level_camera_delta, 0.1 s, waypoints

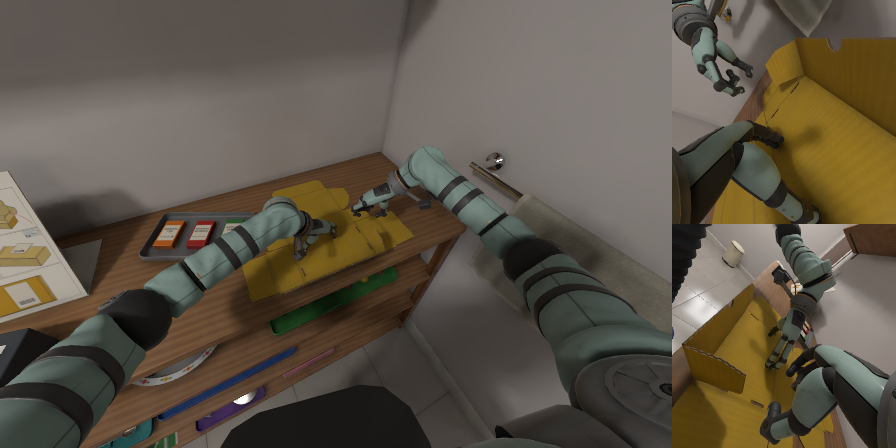R 96 482 471, -12 99 7, -99 -11 -10, 25, tips 14 14 90, 13 66 91, 5 37 62. L -38 547 431, -8 99 14, -82 2 -57, 81, tips 13 10 102, 18 -89 104, 3 -90 105. Base. Head -13 43. Camera 1420, 1 74 68, 100 -2 0

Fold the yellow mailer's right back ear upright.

R500520570515505504501t500500500i500500500m500500500 L499508501499499501491t504495501i500500500m501508502 B500500500 E502500
